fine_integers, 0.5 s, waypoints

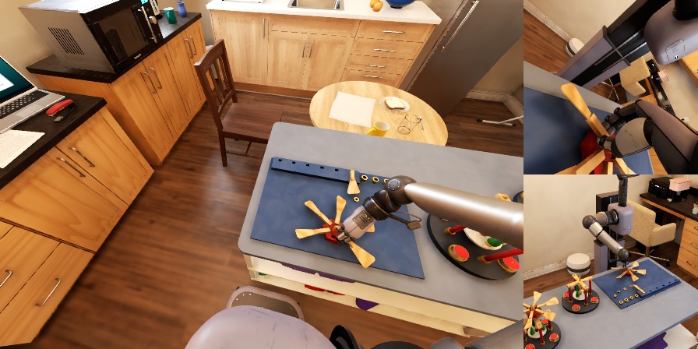R 355 -182 51, 6 12 -99, -76 65 3, 7, tips 12 28 104, 20 48 105, 5 48 105, -8 37 47. Base. Camera 122 14 606, 58 14 -81, 23 -97 0
35497,-18161,5056,-12719,27558,1306,710,1247,2832,10406,1993,4801,10499,514,4803,10488,-848,3656,4680,0,0,0

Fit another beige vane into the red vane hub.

35838,-18448,5001,-15043,26437,1440,805,1244,2709,10416,1993,4920,10510,518,5012,10497,-847,3664,4681,0,-16,0
